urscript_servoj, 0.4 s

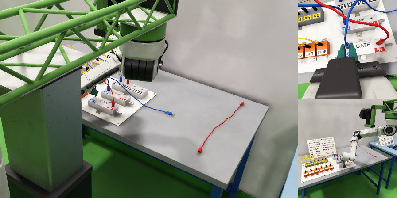R joints -25 78 -127 106 39 -98 147, 627 430 939, 72 -1 -70, 0 -100 1, 15. Torso joints 549. Base. Camera -507 -481 1813, 75 39 -53, 51 -86 8
servoj([-0.4398, 1.3541, -2.2089, 1.8513, 0.6754, -1.7191, 2.5728])
rq_move(216)
set_torso([0.549])
set_base([0.000, 0.000, 0.0000])

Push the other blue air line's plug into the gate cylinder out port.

servoj([-0.4420, 1.3404, -2.2209, 1.8442, 0.6602, -1.7215, 2.5807])
rq_move(254)
